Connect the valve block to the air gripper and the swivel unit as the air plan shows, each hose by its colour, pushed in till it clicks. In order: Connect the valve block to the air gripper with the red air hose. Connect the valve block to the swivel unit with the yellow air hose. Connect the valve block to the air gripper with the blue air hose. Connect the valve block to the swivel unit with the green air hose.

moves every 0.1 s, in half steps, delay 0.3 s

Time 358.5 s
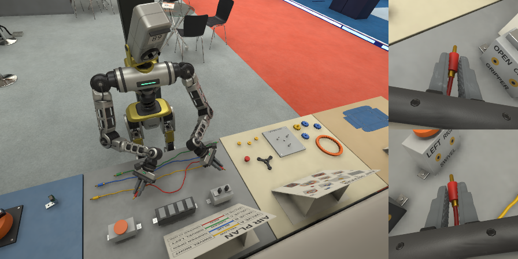C548 R448728341468557424408500538014e399707409 L554728380574556463455500411014e536705470

R546508503500464500500 L470508475500536500500
R542512500500464500500 L472510475500534500500e513496515
R540516498500464500500 L474514473500534500500
R539518496500462500500 L479520472498536500500
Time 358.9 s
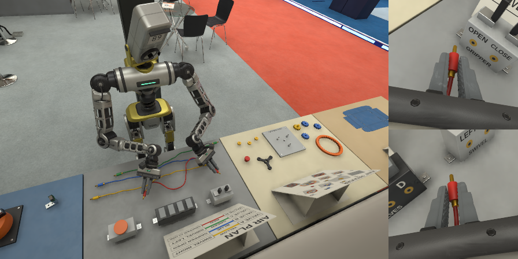C548 R459729342493557418400500508014e395707409 L546729374559556442430500428014e539704473

R537520492500464500500 L485522472498536500500
R531524487500466498500 L489522473500534502500
R526526484500470498500 L493524473502530500500
R520528480500478500500 L499528472500520500500
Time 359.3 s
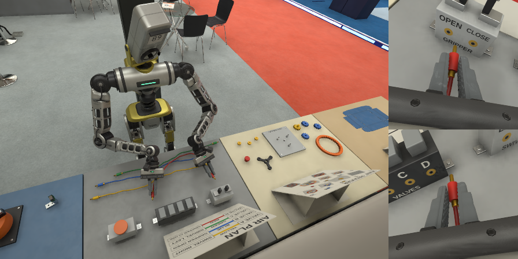C548 R468733341515557419402500481014e390706406 L541733368542556429414500449014e543702475

R516526477500486500500 L503526472500512500500
R510516485 L502516482
L503504494
R500500500
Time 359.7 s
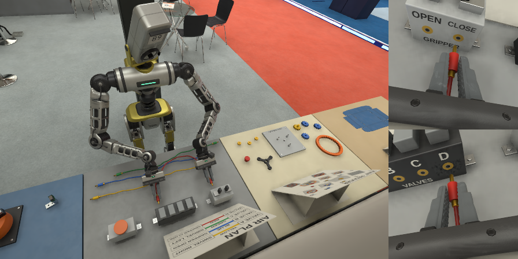C548 R472738338528557423406500465014e389704404 L541738363531556423407500463014e545700473

hold
hold
hold
R500498498 L500500498
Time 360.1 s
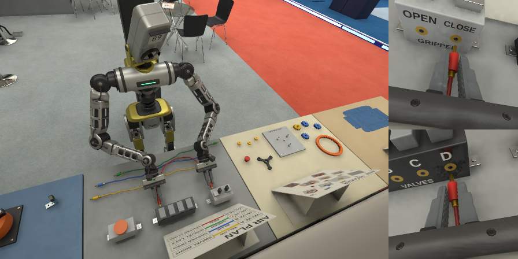C548 R473739336530557423407500464014e389704404 L541739361530556423407500464014e545699473

R503498494 L503500494
R503500490 L503498490
R503500488 L503500490
R503498488 L503500488
R505498488 L503500488
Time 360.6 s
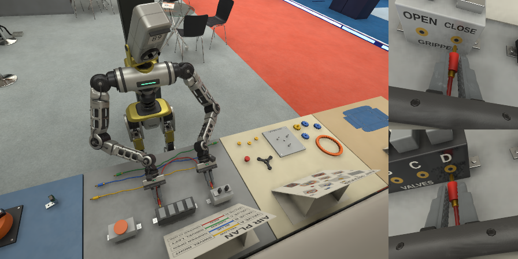C548 R473739335530557423407500464014e390703403 L542739360530556423407500464014e545699472

R505500488 L503498488
R503502490 L503500490
R503500490 L505500490
R503498488 L505498488
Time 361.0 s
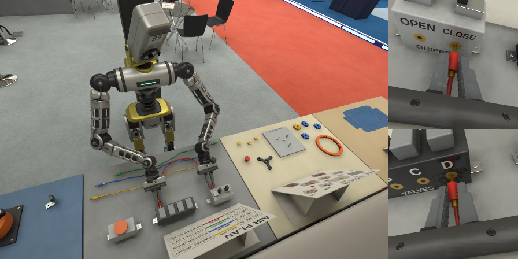C548 R474739333530557423407500464014e391703402 L542739358530556423407500464014e544699470

R505498486 L505498486
R506498484 L506498484498500500500
R506498484 L505498486
R506498482 L508498483
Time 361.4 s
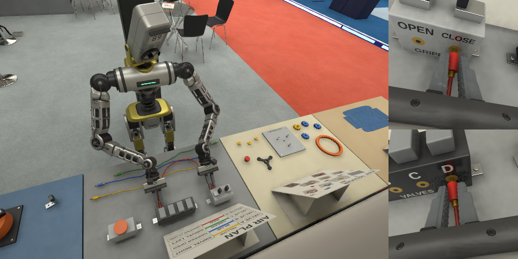C548 R475739331530558424407500464014e393702401 L543739356530557423407500464014e544699468

R508498481 L508498481
R506498482
R505498486
L505498488
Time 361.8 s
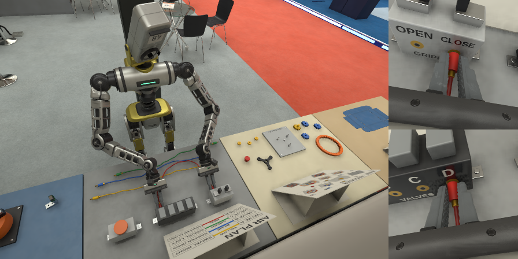C548 R476739330529558424407500464014e394701401 L543739355529557423407500464014e544698466

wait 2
R503498492 L503498492
R502498496 L500500496
R500498500 L500500500
R500498502 L500500502
hold
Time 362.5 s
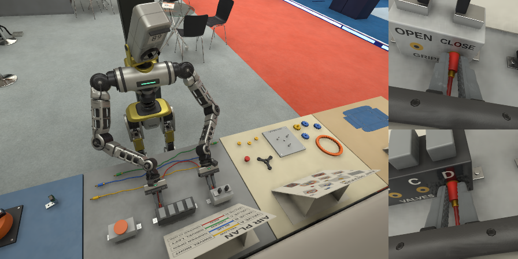C548 R476739330529558424407500464014e394702401 L543739355530557423407500464014e544698467

hold
hold
hold
L500498504
hold
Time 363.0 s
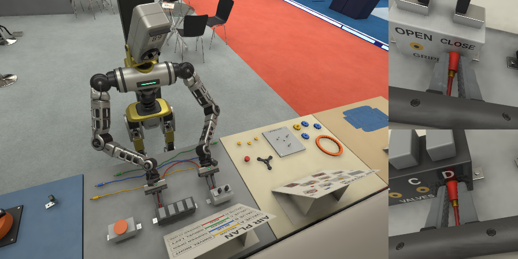C548 R476739330530557424407500464014e393702401 L543739355530556423407500464014e544698467

hold
L500498502
hold
hold
hold
L500498500
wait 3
R500498502500500500514 L500500502500500500515
hold
L500500500
hold
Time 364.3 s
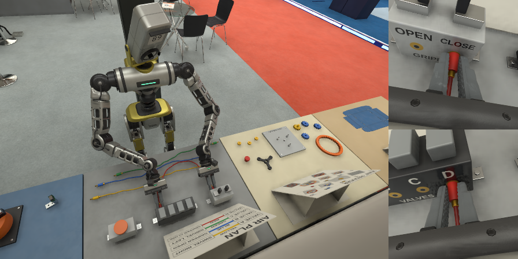C548 R476739330530557424407500464028e393702401 L544739355530556423407500464029e544698467

hold
R495488506500504500500 L497488508500496500500
R489468513500508500500 L496468520500492500500
R476458516500518500500 L495458528500482500500
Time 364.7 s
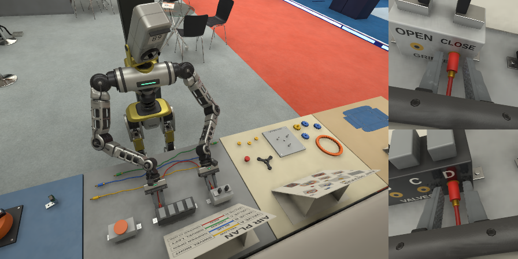C548 R476739330530557424407500464028e393702401 L544739355530556423407500464029e544698467

R460460516500528500500 L497458530500472500500
R446466515500534500500 L497464532502466500500
R433470511500536500500 L496472536502464500500
R421478510500536500500 L494478540500464500500
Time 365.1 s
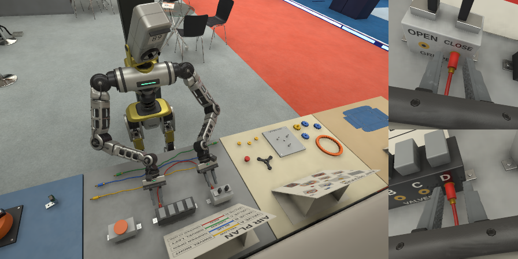C548 R470731333520557420403500476028e392702402 L543731360539556427412500453029e543699469

R413484507500536502504 L494482542500464500503
R407488507500536502500 L494488542500464500500
R403492507500538500505 L494492542500464500504
R399496508500538500500 L494496542502464500500
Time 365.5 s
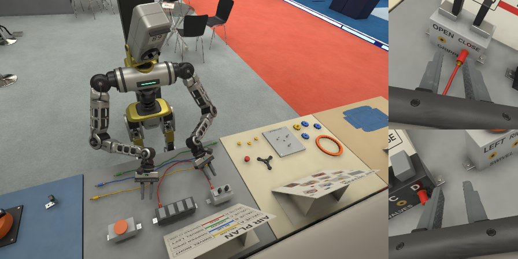C548 R454726336498557418400500502032e387704404 L542726369557557440427500431032e538703468

R397500508500536500504 L494500542502464500505
R397504508502536500500 L492504543500464500500
R399506508502536500505 L492506543500464500505
R405508507500536502500 L492508541502464502500
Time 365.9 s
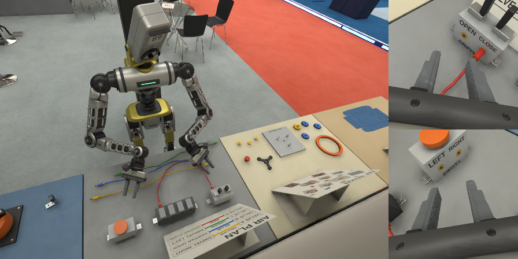C548 R432725337476557422404501529041e379705407 L540725378570557458448500415041e532706465

R409510507500536502504 L494512540502464502504
R415514510500536500500 L494514538500466500500e458514494
R423516510500536500500 L492516535500466500500e448518497
R433520511500536500500 L491518533500464500500e444516495
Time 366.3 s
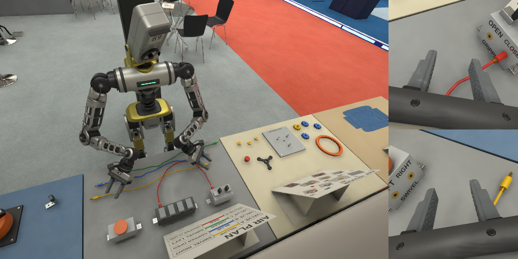C548 R411727339456558431416500554050e372704411 L538727387578558478473500404050e525708463

R443520512500536500500 L493520529500464500500e445512491
R457522512500534500500 L495524526502466500500e445508491
R471524511500532500500 L496524520500470500500e447504489
R483522508500528500500 L497522514500474500500e457500488
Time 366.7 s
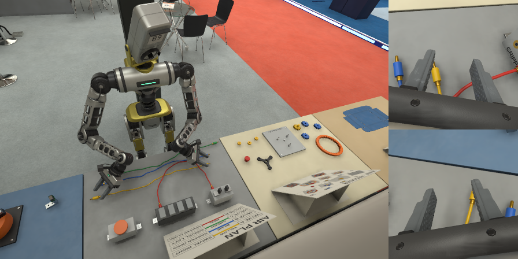C548 R396731341440558445433500574050e371705413 L537731394581558499499500400050e514712462

R491520505502522500500 L497520510500478502500e467498487
R496512504500514500500 L498514504500486502500e479498490
R500504502500506500500
R500500500
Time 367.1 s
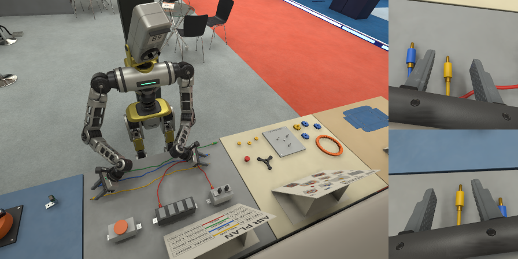C548 R392736343430558459450500586050e376707412 L536735398579559516519500402050e504712460

hold
hold
hold
hold
L500500498
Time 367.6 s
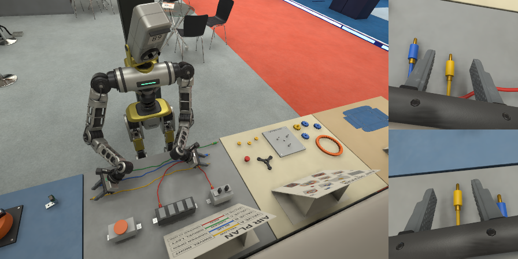C548 R391736343429558461452500588050e377707412 L536736398579559517521500402050e503712459

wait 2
R500502500500502500484 L502502500500498500484
R496512500500510500500 L504514500500492500500e487498493
R494524497500518500484 L508528501500486500484e475494486
R494534497500518500500 L506536501500486500500e479494486
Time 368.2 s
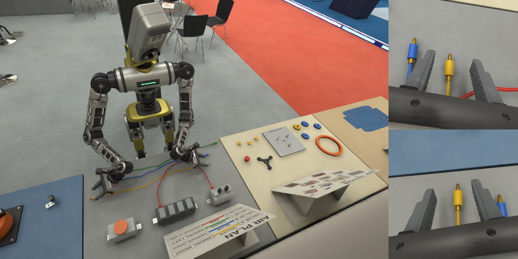C548 R391736343428558462453500588034e377707412 L536737397579559518523500403034e503712459

R496538500500514500500 L504536500500490498500
R498532500500508500500 L500530502
R500524500 L500522500
R500514500 L500512500500500502500
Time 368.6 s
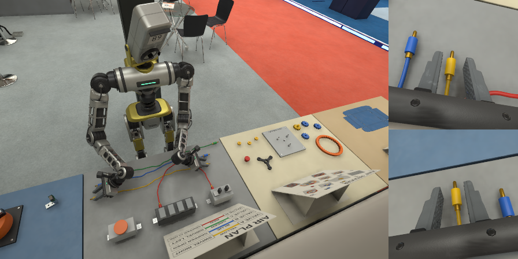C548 R390744343424558471464500593030e382707411 L537744398577558526531500405030e499711456

L500504500
hold
R500500500500500500495 L498500500500500500495
hold
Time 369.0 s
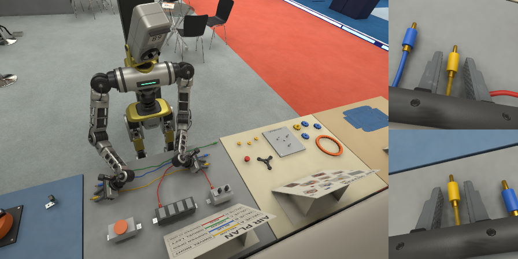C548 R390746343424558471465500594030e383708411 L537746398577559526532500405030e499711455

L500500500
hold
R500500500500500500475 L500500500500500500475
hold
L500500500
